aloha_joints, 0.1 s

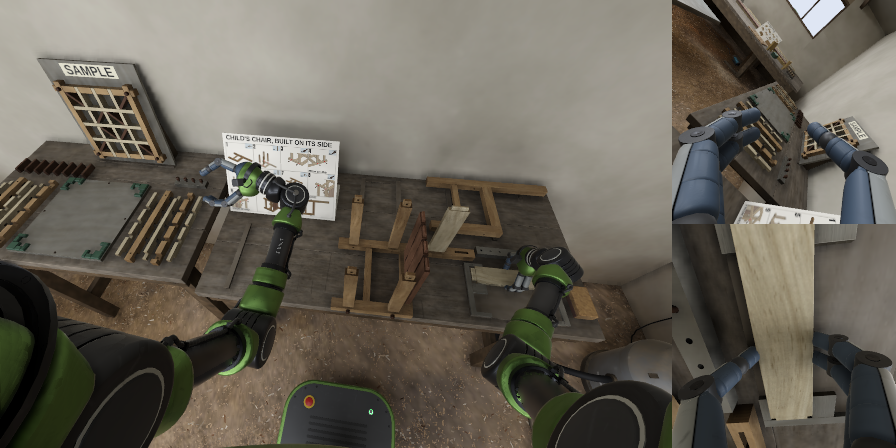R joints 35 21 64 27 -55 134, 574 -510 825, 0 0 -100, -100 -3 0, 53, tips 0 -34 145, 12 36 146, -12 36 146. L joints -4 15 87 -106 -73 -146, 566 418 1142, -18 97 -16, 69 24 68, 51, tips 0 35 145, 12 -34 146, -12 -34 146. Torso joints 705. Base. Head 8 55. Camera 106 9 1700, 56 8 -82, 14 -99 0
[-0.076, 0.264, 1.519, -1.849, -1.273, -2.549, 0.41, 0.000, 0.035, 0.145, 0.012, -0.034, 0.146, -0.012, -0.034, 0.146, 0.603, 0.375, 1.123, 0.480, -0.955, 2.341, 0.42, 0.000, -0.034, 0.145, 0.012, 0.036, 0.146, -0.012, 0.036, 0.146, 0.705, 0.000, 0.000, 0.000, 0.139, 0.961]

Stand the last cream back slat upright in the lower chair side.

[-0.076, 0.264, 1.519, -1.849, -1.273, -2.549, 0.41, 0.000, 0.035, 0.146, 0.012, -0.034, 0.147, -0.012, -0.034, 0.146, 0.603, 0.372, 1.136, 0.478, -0.963, 2.345, 0.31, 0.000, -0.003, 0.134, 0.012, 0.009, 0.139, -0.012, 0.009, 0.139, 0.705, 0.000, 0.000, 0.000, 0.139, 0.961]
